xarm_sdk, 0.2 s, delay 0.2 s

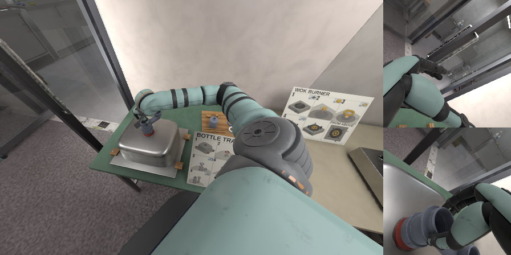R 519 -206 236, 4 -11 -99, 99 13 2, 40, tips 13 12 105, 18 64 105, 3 65 106. L 480 149 432, 43 -90 10, -88 -39 27, 81, tips 13 10 103, 18 -89 104, 3 -89 105. Base. Head -46 49. Camera 73 -56 709, 42 -47 -78, -72 -70 4
right.set_servo_cartesian([518.6, -205.9, 235.8, 178.8, 6.4, 97.3])
right.set_gripper_position(421)
right.move_thumb(13.0, 12.2, 104.7)
right.move_index(18.1, 64.5, 105.2)
right.move_middle(3.2, 64.8, 105.8)
left.set_servo_cartesian([480.4, 149.5, 432.1, 70.3, -73.3, 44.4])
left.set_gripper_position(850)
left.move_thumb(12.7, 10.3, 103.3)
left.move_index(17.8, -89.0, 104.3)
left.move_middle(3.4, -89.5, 105.3)
base.move(0.0, 0.0, 0.0)
head.move(-46.0, 48.8)

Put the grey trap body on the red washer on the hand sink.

right.set_servo_cartesian([518.8, -206.6, 225.1, 178.8, 6.2, 97.2])
right.set_gripper_position(265)
right.move_thumb(15.3, 39.1, 98.5)
right.move_index(17.5, 48.1, 101.1)
right.move_middle(3.9, 54.7, 102.6)
left.set_servo_cartesian([480.2, 149.4, 432.2, 70.1, -73.3, 44.6])
base.move(0.0, -0.1, 0.0)
head.move(-45.9, 48.8)
